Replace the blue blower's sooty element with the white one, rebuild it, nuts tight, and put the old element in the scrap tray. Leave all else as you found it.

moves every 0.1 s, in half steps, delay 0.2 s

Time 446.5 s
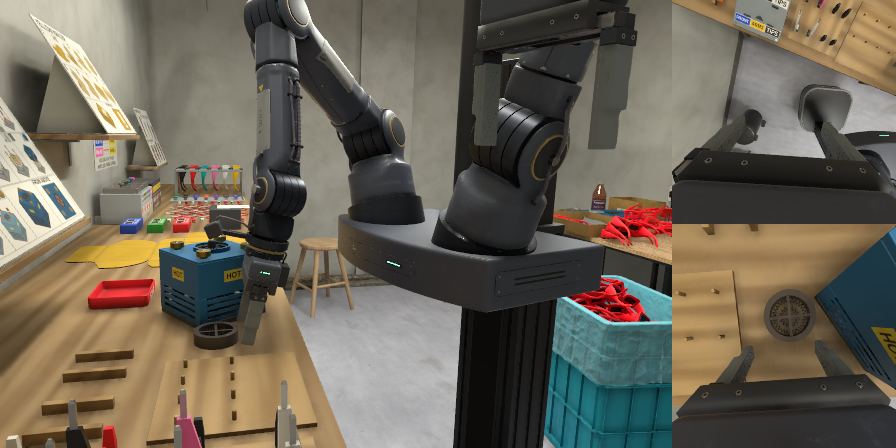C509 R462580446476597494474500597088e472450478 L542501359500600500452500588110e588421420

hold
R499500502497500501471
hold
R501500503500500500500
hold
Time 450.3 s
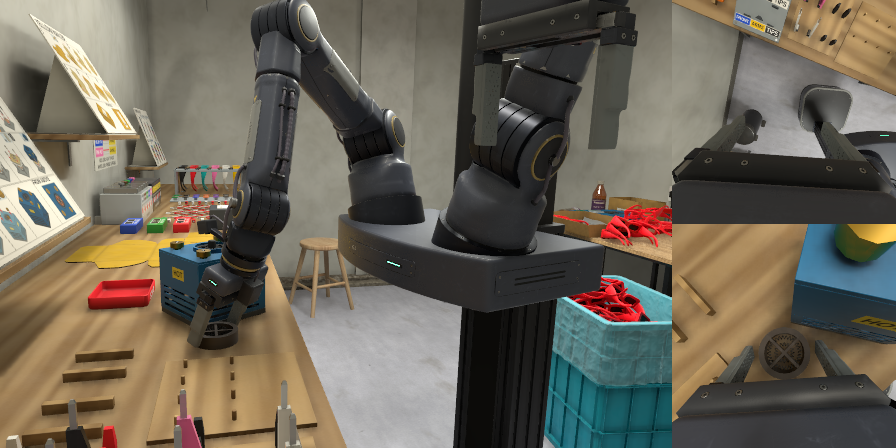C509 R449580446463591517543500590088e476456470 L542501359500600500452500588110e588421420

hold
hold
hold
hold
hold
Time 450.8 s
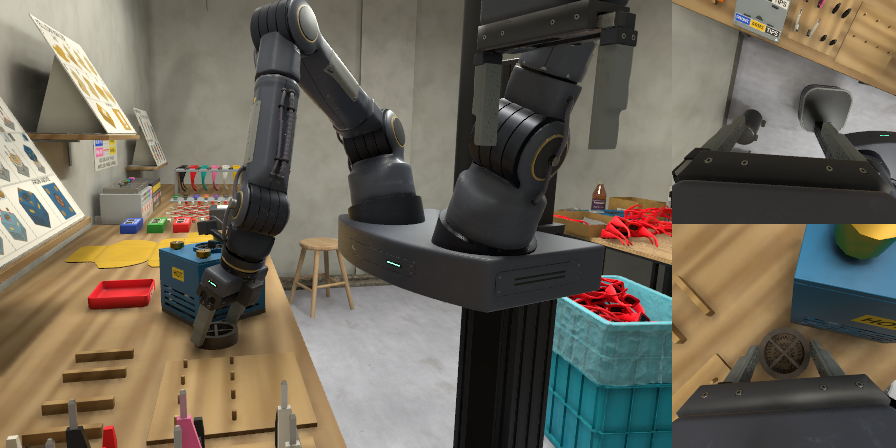C509 R449581446463591518544500590070e476456470 L542501359500600500452500588110e588421420

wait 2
R506478500
R512458496500498500500
R515440495500496500500
R514432497500494500500e503456537
R513410494500490500500
R513394494500486500500
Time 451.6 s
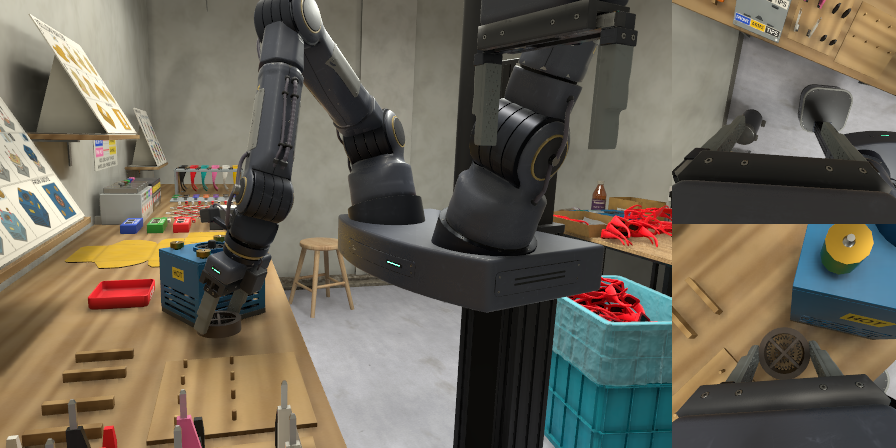C509 R451574446463591517542500591070e478451472 L542501359500600500452500588110e588421420

R515384495500482500500
R511386498500482500500
R493396514500478500500
R471410534500474500500
R444442561500470500500
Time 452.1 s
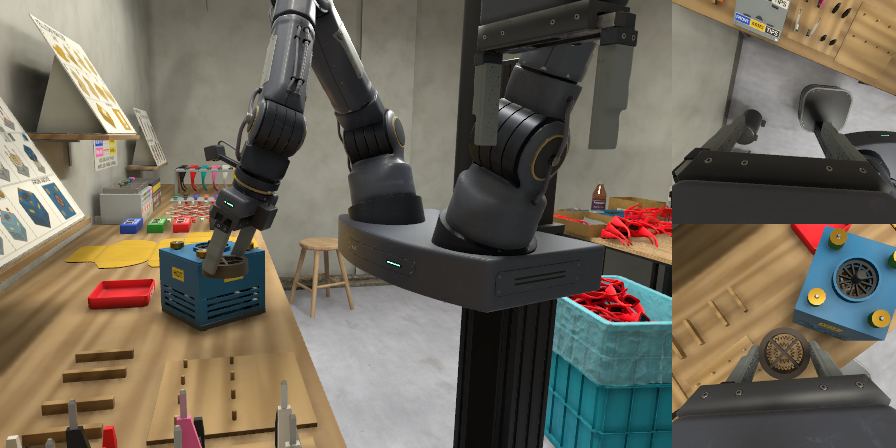C509 R454548444461591512530500595070e481436488 L542501359500600500452500588110e588421420

R428476574500470500500
R419494583502470501500
R419498583502470501500e475496580
R419498581500472500500
R419498583500472500500
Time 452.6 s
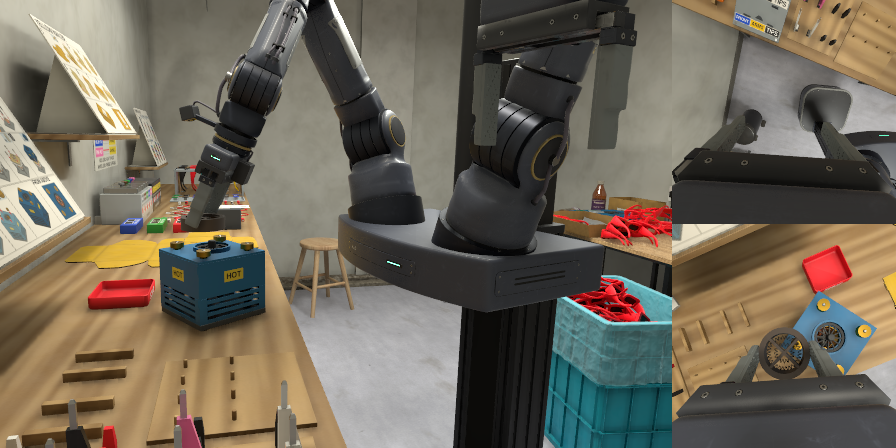C509 R440535458459591502505500600070e479427511 L542501359500600500452500588110e588421419

R421498582499472502500
R421498582499470502500
R421498582500470500500
R421500582500470500500
R423506578500470500500
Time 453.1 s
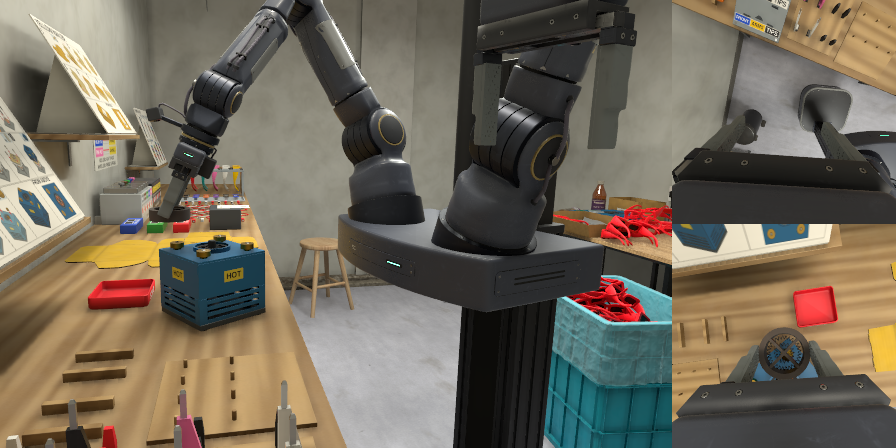C509 R419535478460591491480500598070e475428530 L542501359500600500452500588110e588421420

R425516573501472503500
R436538553501482503500
R450558531
R465574509500502500500
R475580497500508500500
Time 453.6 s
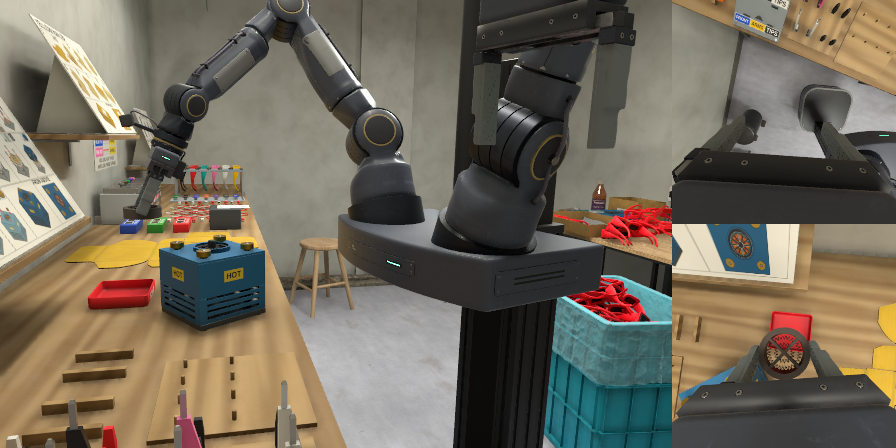C509 R399539497463591483458500591070e467434544 L542501360500600500452500588110e588421420

R483582489500508500500
R483580489499508502500
R484574490499508502500
R486566491500506500500
R491544495502504501500
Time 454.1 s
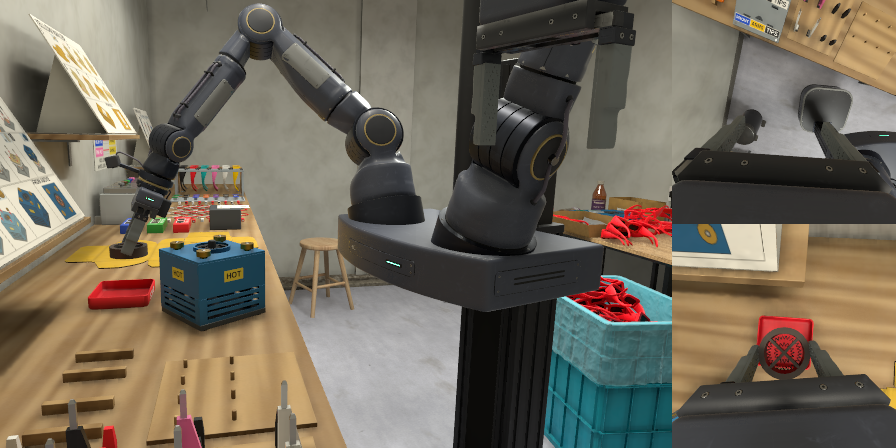C509 R392560496462591484462500593070e454445535 L542501359500600500452500588110e588421420

R496526499
R501508498500502500500
R502504501
hold
hold
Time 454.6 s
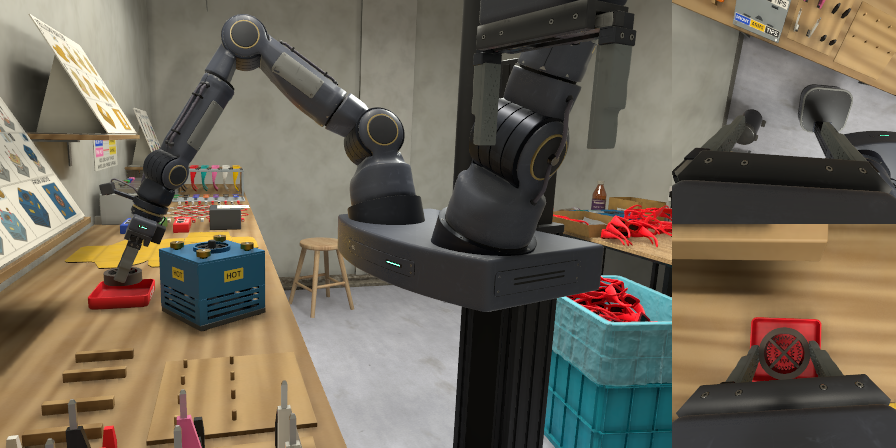C509 R390571495462591486465500594070e449452526 L542501359500600500452500588110e588421420

hold
R501510503
R501522503
R502528501
R503524499
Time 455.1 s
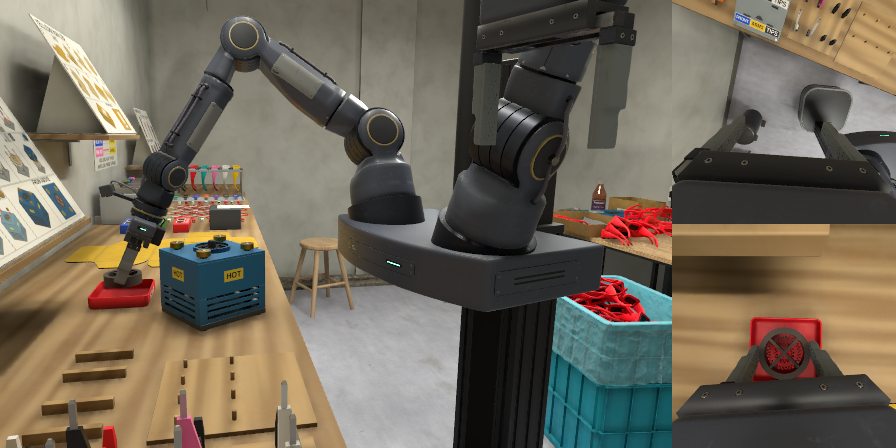C509 R390573495462591486466500594070e448453526 L542501359500600500452500588110e588421420

R504518501
R502512501
hold
hold
hold
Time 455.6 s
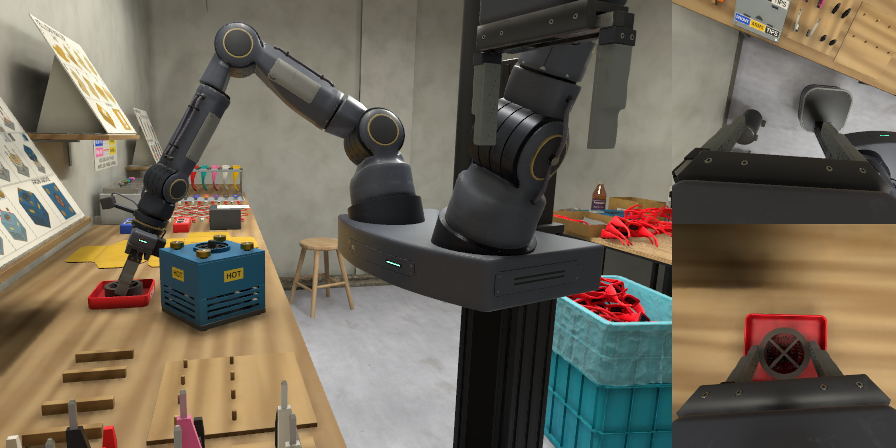C509 R390578495462591486466500594070e446456522 L542501359500600500452500588110e588421420

hold
R502502501
R502504501
R502506501
R502506501
R502504501
hold
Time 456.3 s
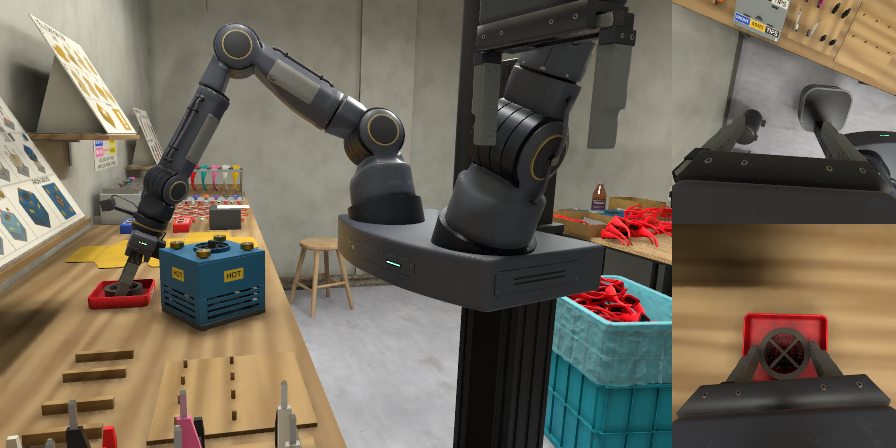C509 R390579495462591486466500594070e446457522 L542501359500600500452500588110e588421420

hold
R501500503500500500511
hold
hold
hold
hold
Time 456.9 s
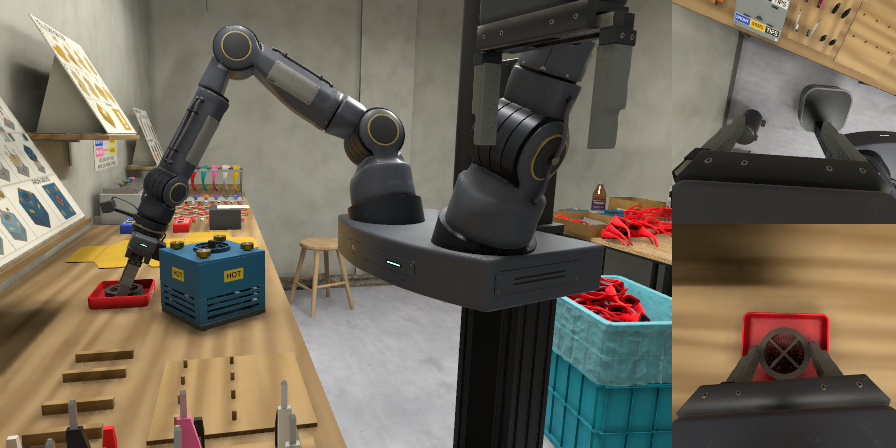C509 R390580495462591486466500594070e446458521 L542501359500600500452500588110e588421420

hold
R502486501
R502468501
R502452501e515474535
R505446504e518470543
R509438512
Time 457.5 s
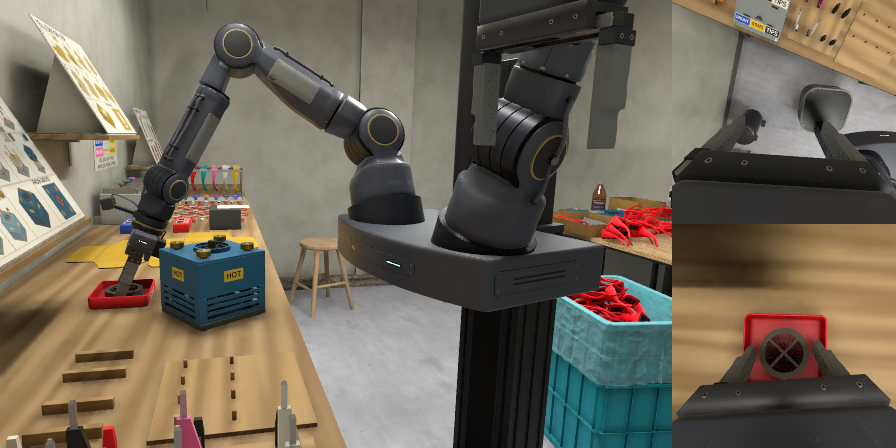C509 R390577495462591486466500594081e447456523 L542501359500600500452500588110e588421420

R517426523
R525416530
R528408536
R526414533
R524428528
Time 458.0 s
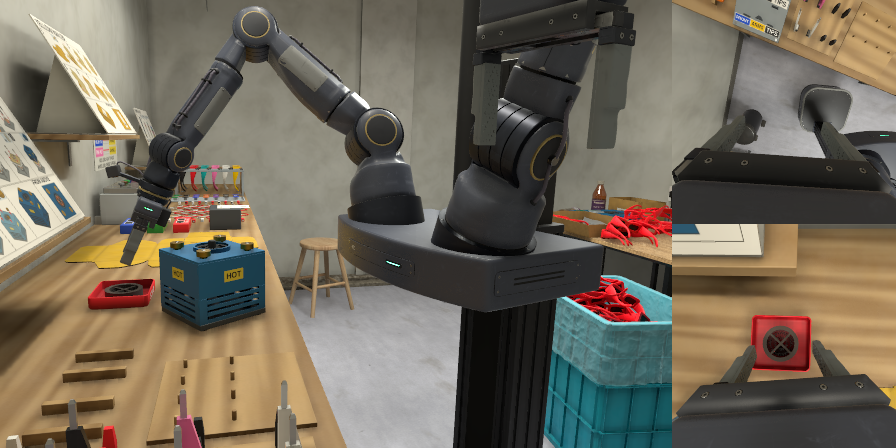C509 R393560499462591486466500594081e455445535 L542501359500600500452500588110e588421420

R518446521
R512466513
R506482506
hold
hold
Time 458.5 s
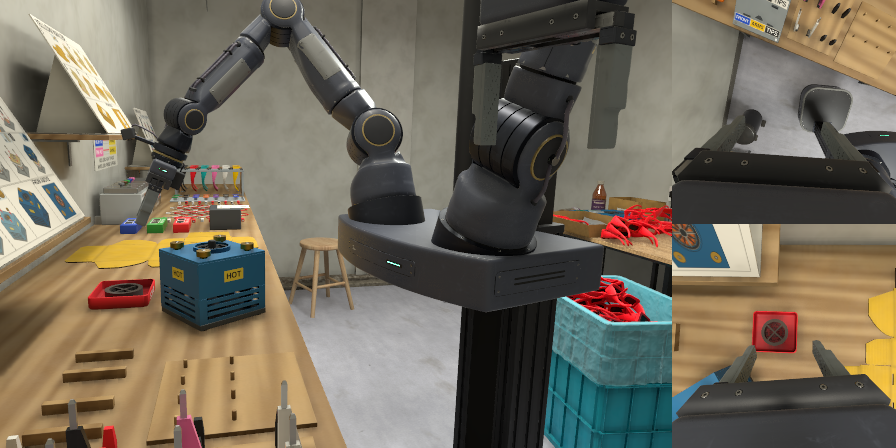C509 R398544505462591486466500594081e466436545 L542501359500600500452500588110e588421420

hold
hold
hold
hold
hold
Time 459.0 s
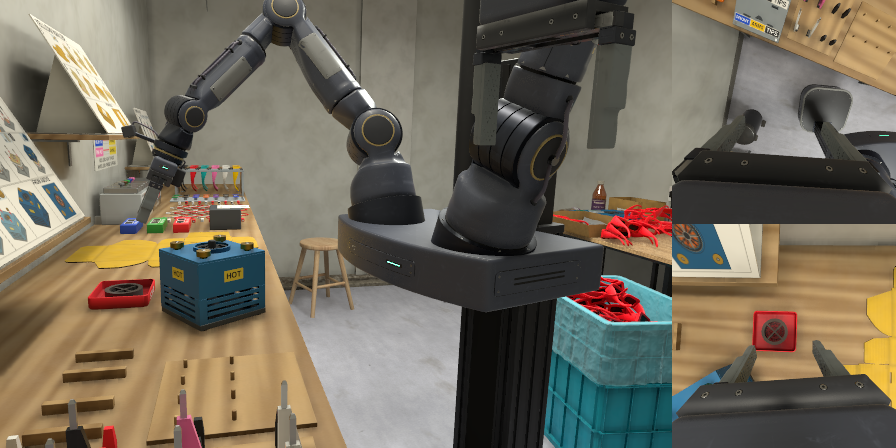C509 R398543505462591486466500594081e467435545 L542501359500600500452500588110e588421420

hold
hold
hold
hold
hold
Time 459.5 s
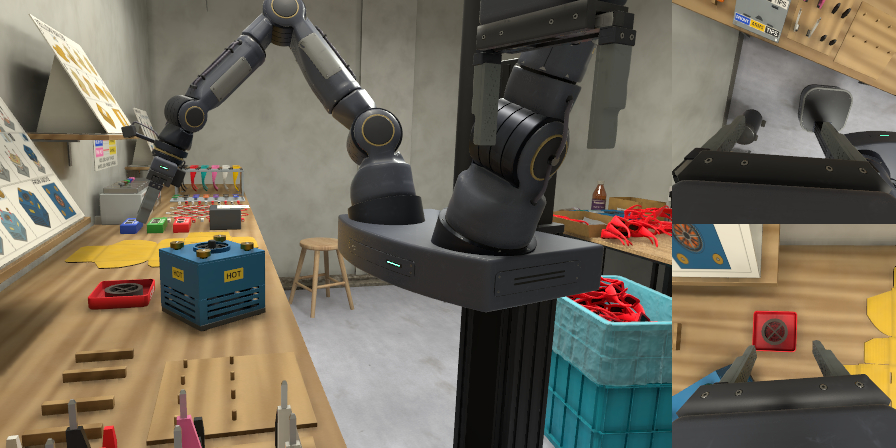C509 R398543505462591486466500594081e467435545 L542501359500600500452500588110e588421420

done
